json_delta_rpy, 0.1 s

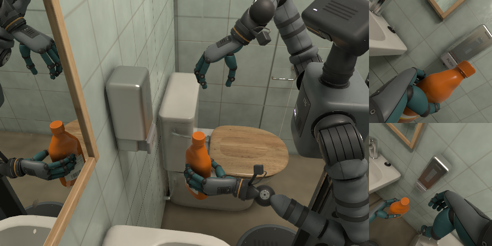R 372 15 1238, 0 0 -100, 98 18 0, 53, tips 15 13 124, 21 80 125, 4 81 125, -12 82 122, -27 83 109. L 411 97 985, 62 -78 1, -78 -62 0, 54, tips 15 -13 124, 20 -81 125, 3 -82 125, -13 -82 122, -28 -81 109. Camera 373 754 1696, 9 -77 -64, -99 -12 0

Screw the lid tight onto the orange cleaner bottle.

{"right": {"position": {"x": -0.8, "y": -2.7, "z": -20.9}, "rotation": {"roll": 0.0, "pitch": 0.0, "yaw": 1.7}}, "left": {"position": {"x": -8.2, "y": -16.9, "z": -8.1}, "rotation": {"roll": 0.0, "pitch": 0.2, "yaw": -2.9}, "grip": 0.41}}
